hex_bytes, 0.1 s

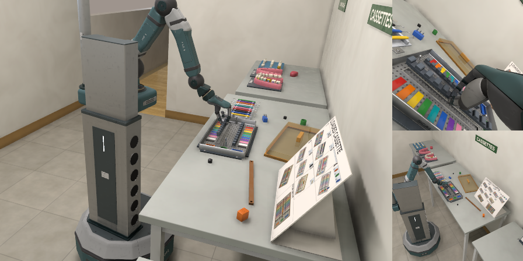R 180 597 1459, 18 98 -6, 94 -19 -28, 3, tips 16 33 125, 16 58 126, 7 44 68. Base. Camera 656, 3 41 91, 100 -7 0

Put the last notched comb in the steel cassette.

7EC7F88527EE7FD80FFFF800800800800800800800800800800800800
